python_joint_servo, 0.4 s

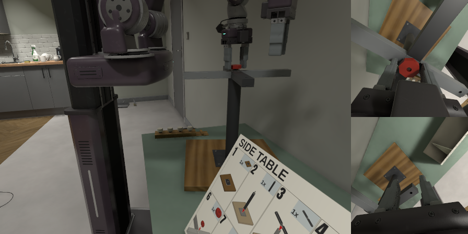R joints -2 12 24 94 0 51 -148, 445 -174 455, -1 0 -100, -50 -87 0, 43. L joints -25 12 26 105 0 36 -43, 381 41 400, 1 0 -100, -92 -38 -1, 52. Torso joints 759. Base. Camera 231 -772 478, -9 94 -32, 100 8 -4
right.servo_j([-0.037, 0.212, 0.416, 1.635, 0.006, 0.886, -2.589])
right.gripper.move(0.043)
left.servo_j([-0.432, 0.211, 0.460, 1.829, -0.001, 0.628, -0.745])
left.gripper.move(0.052)
torso.move(0.759)
base.move(0.000, 0.000, 0.000)

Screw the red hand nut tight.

left.servo_j([-0.429, 0.208, 0.463, 1.830, 0.007, 0.627, 0.189])
